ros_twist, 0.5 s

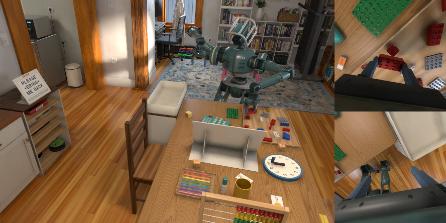R 321 -266 1054, 0 0 -100, 0 -100 0, 110. L 485 280 822, -1 0 -100, -82 58 1, 62. Base. Camera 2262 609 1768, -74 -46 -49, -53 85 1

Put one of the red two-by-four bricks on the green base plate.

right_twist: {linear: {x: 0.000, y: 0.000, z: 0.000}, angular: {x: 0.00, y: 0.00, z: 0.00}}
right_gripper: {position: 0.110}
left_twist: {linear: {x: -0.044, y: -0.121, z: -0.002}, angular: {x: 0.00, y: -0.01, z: 0.68}}
left_gripper: {position: 0.053}
cmd_vel: {linear: {x: 0.000, y: 0.000}, angular: {z: 0.000}}
